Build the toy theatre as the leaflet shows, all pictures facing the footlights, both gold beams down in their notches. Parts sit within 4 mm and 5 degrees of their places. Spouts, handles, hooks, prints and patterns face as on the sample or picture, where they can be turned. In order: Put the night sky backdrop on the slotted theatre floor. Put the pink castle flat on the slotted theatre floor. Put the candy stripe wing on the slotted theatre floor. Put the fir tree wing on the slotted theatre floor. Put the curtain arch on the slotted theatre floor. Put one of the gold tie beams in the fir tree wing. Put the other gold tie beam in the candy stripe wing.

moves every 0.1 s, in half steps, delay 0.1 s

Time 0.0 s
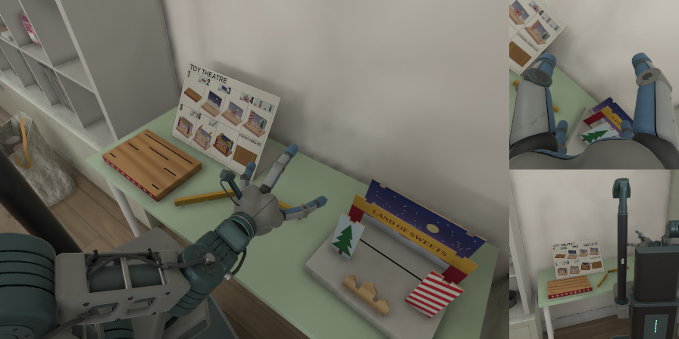C546 R515630363554518583584502445160t500407658i593500658m500593658r407500658e437576275

hold
R500496500
R500482500e500482500
R500464500e500464500
R500452500e498456498
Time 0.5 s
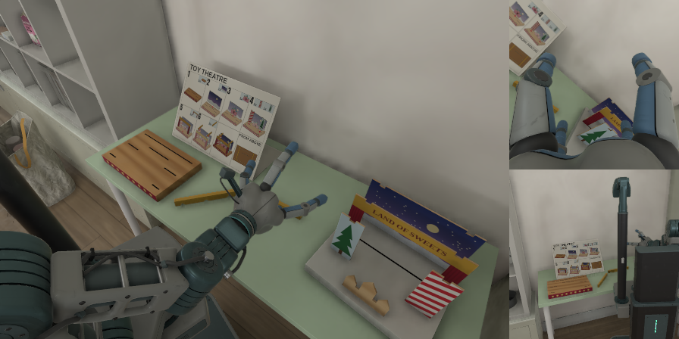C546 R515627363554518583584502445160t500407658i593500658m500593658r407500658e436575275

R500450500e494458497
R500454500e496458498
R500456500e498458500
R500460502e502458502
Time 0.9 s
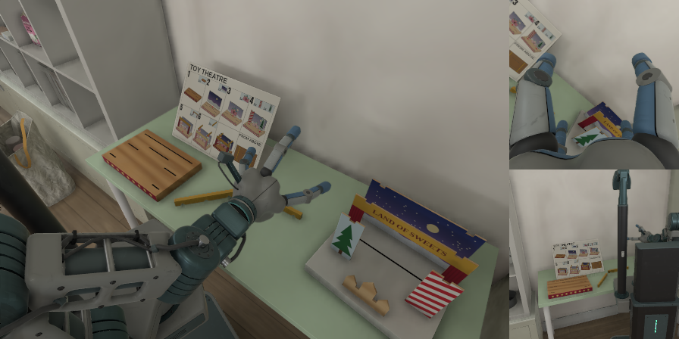C546 R515617363554518583584502445160t500407658i593500658m500593658r407500658e435565274

R500470500e510458503
R500486500e510474503
hold
hold
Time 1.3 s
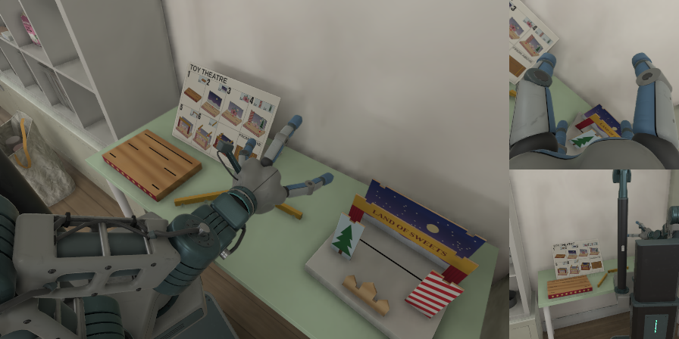C546 R515611363554518583584502445160t500407658i593500658m500593658r407500658e437557275

hold
hold
R512506499496500500500t500506500i494500500m500494500r506500500
R526512499492498503500t500512500i488500500m500488500r512500500
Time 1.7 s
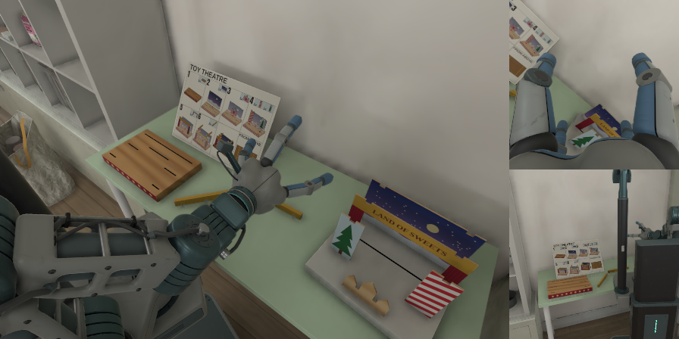C546 R515612363554518583584502445160t500407658i593500658m500593658r407500658e437558275

R548522497487496505500t500511500i489500500m500489500r511500500
R566530495479494506500t500511499i489500499m500489499r511500499
R581536489471492509500t500511500i489500500m500490500r511500500
R589540484467492510500t500511500i489500500m500489500r511500500
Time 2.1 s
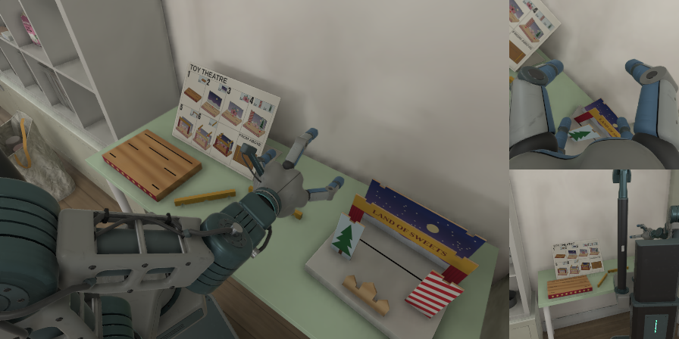C546 R527617362549531581586499448137t500422657i579500658m500579658r421500658e445558277

R584540481467492508500t500512500i488500500m500489500r511500500
R576538478467492508500t500511500i489500500m500489500r511500500
R567532471464494506500t500512500i489500500m500489500r511500500
R558528463464496504500t500512500i489500500m500489500r511500500
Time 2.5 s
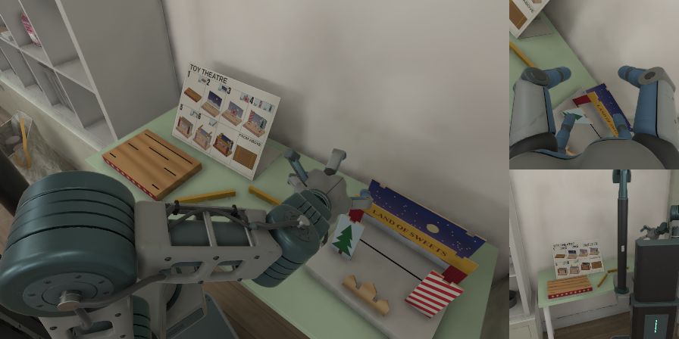C546 R544627357542553574589492456110t500437658i565500658m500566658r434500658e461559280

R546522459464496502500t500512500i489500500m500489500r511500500
R535518454464496500500t500512500i488500500m500489500r512500500
R522512447464498498500t500512500i488500500m500488500r512500500
R512506440463500496500t500512500i488500500m500488500r512500500
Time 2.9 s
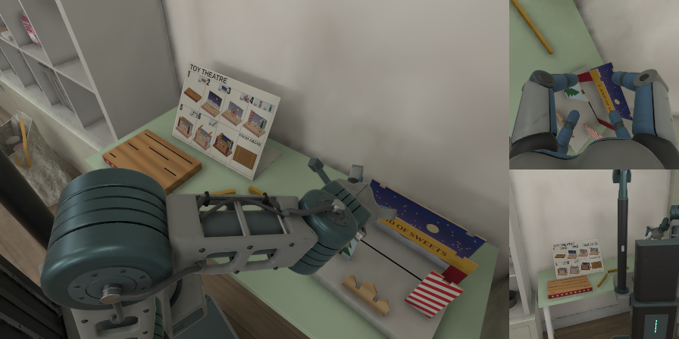C546 R553632347539571559591482462082t500452658i552500658m500553658r448500658e468560282

R503500433463500494500t500513500i487500500m500487500r513500500
R496498430463498494500t500513500i487500500m500487500r513500500
R494496426463498492500t500506500i487500500m500487500r513500500
R494492422463498490500t500503500i496500500r504500500
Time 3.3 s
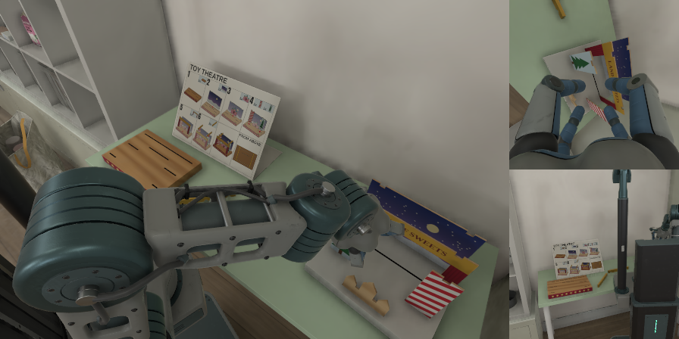C546 R554632332542582538590468470050t500468658i537500658m500538658r463500658e464559281

R499492418465496492500t500508497i489500496m500489496r511500496
R507494417465492494500t500503500i495500500m500496500r505500500
R515494414463492494500t500505498i490500497m500491497r510500497
R517492414463490494500t500498501i500500501m500500501r500500501
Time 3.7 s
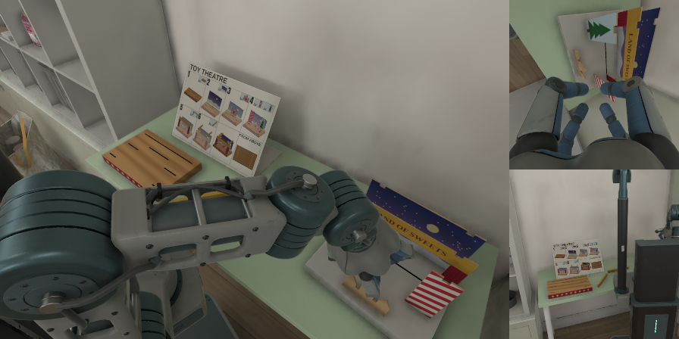C546 R555631314546587519589457484036t500473657i528500657m500528657r472500657e459558280

R519492413463490496500
R521494415464490498500
R518494422466492498500m500502501
R510492428468492499500
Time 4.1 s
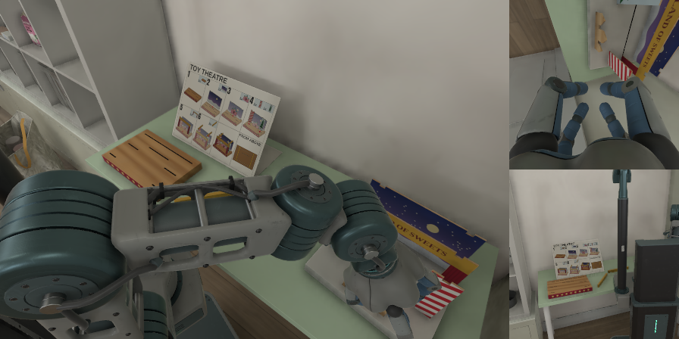C546 R559629295547588499588453503036t500472657i528500657m500527657r472500657e459558280

R504492447476494499500
R503496468484498500500
R500498486492500499500
R502498496
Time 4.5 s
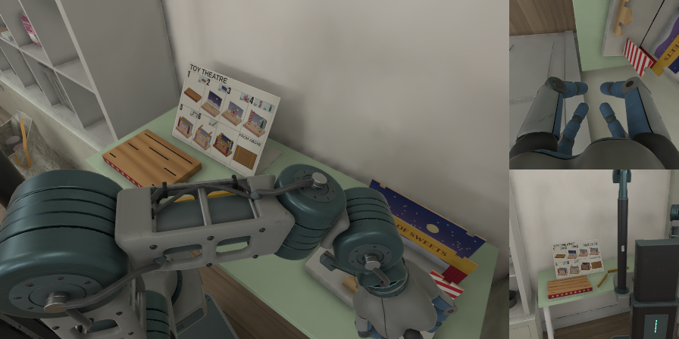C546 R560628285548587488588453513037t500472657i528500657m500528657r472500657e460558280

hold
hold
B500500501
B504500507
B512500519
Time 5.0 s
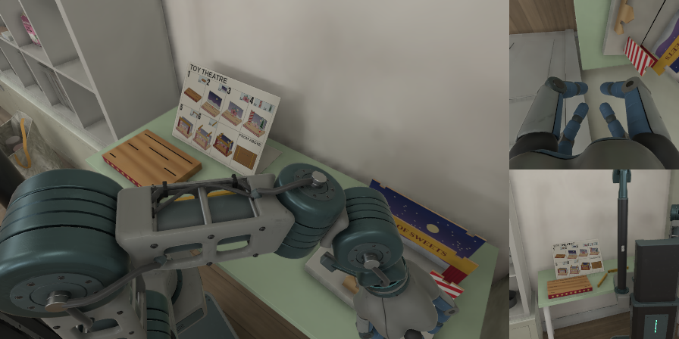C546 R560628285548587487587453513037t500472657i528500657m500528657r472500657e460558280

R502502504 B521501533
B528501545
B534502554
R500500502 B539502562
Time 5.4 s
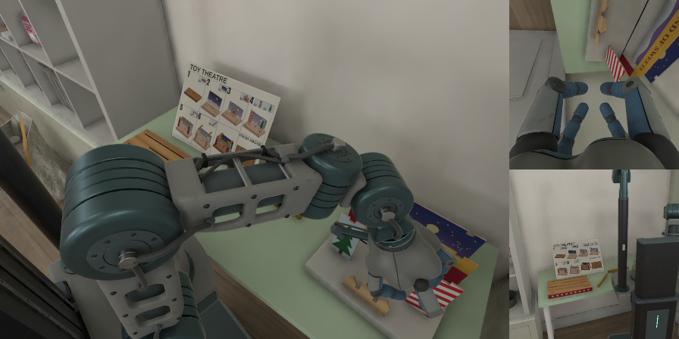C546 R570628306550587493585453523037t500472657i528500657m500528657r472500657e469558288

B543503568
R500500504 B546503571
B546503572
B545503570
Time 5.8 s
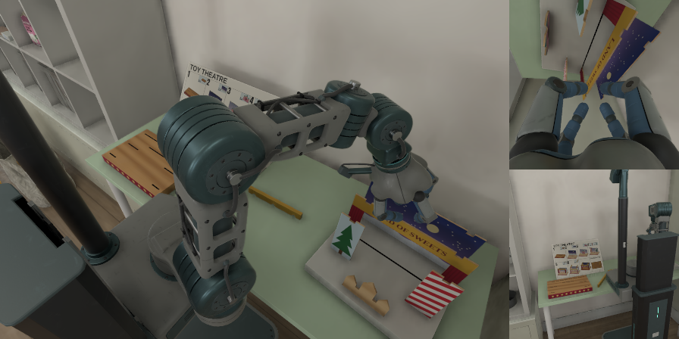C546 R581628351550587504578453541037t500472657i528500657m500528657r472500657e486558310

B543503567
B540502561
B535502553
B528502543
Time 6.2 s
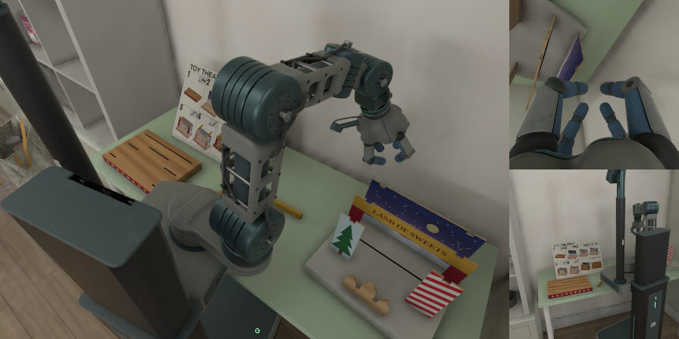C546 R583628394548587513569453556037t500472657i528500657m500528657r472500657e499558336

R500498496 B520501531
B512501517
hold
R500500496
